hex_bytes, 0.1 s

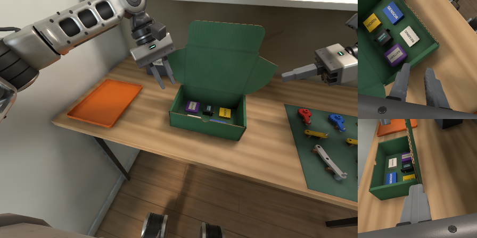R 315 228 365, -81 53 24, 28 0 96, 0. L -37 254 375, 36 91 -22, -88 25 -40, 24. Base. Head 9 49. Camera 391, 0 75 66, 100 0 0

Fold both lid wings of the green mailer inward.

800800800800800800FFF77982677089E8D66A4DAC800800800800800
